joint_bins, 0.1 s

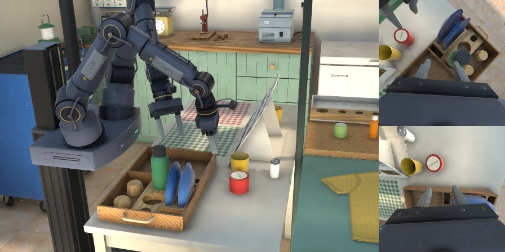R joints -19 41 -25 84 6 49 -10, 569 -176 197, 15 15 -98, 12 -98 -13, 52. L joints -48 42 -3 106 -27 20 17, 407 -149 210, 31 -37 -88, -76 -64 0, 58. Torso joints 590. Base. Camera 894 -1523 844, -27 88 -38, 96 28 -4

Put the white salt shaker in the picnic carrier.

134 137 139 118 131 121 113 122 135 128 128 132 126 123 123 134 128 128 128 128
